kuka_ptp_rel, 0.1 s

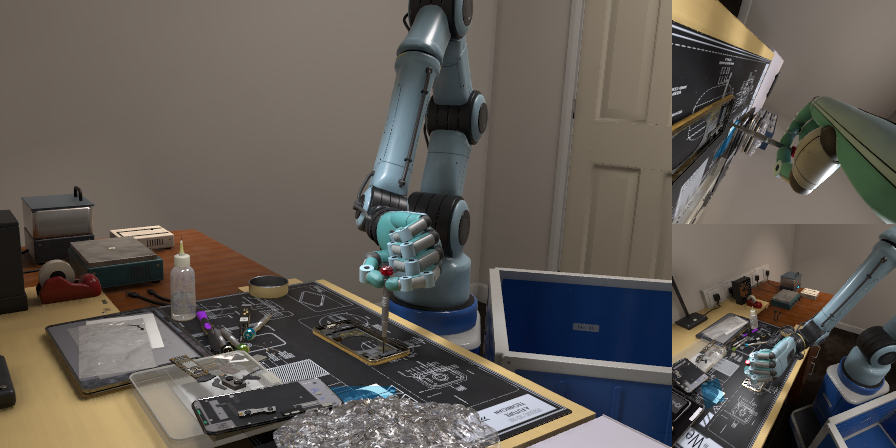R joints -74 -26 49 129 -38 -62 -65, 287 514 110, 34 93 -15, -94 35 6, 0, tips 21 45 127, 23 64 129, 8 53 75, -12 51 67, -26 49 61. Camera 180 1314 361, 21 -96 -21, -98 -21 2

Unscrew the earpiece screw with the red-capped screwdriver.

PTP_REL {A1 2.46, A2 1.51, A3 -0.24, A4 -1.28, A5 -6.34, A6 -2.67, A7 1.63}
